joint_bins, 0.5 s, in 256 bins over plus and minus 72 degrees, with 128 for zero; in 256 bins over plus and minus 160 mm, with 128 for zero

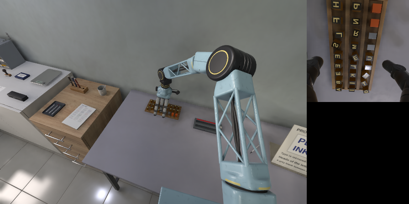R joints -8 58 28 80 -30 51 -132, 772 341 825, -1 0 -100, -100 4 1, 124, tips 0 -85 176, 30 124 157, 0 62 178, -30 124 157. Torso joints 493. Camera 17 224 1645, 67 17 -72, 25 -97 0

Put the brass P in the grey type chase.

130 126 128 131 128 127 127 172 128 128 128 128 128 128 128 114 121 128 128 128 128
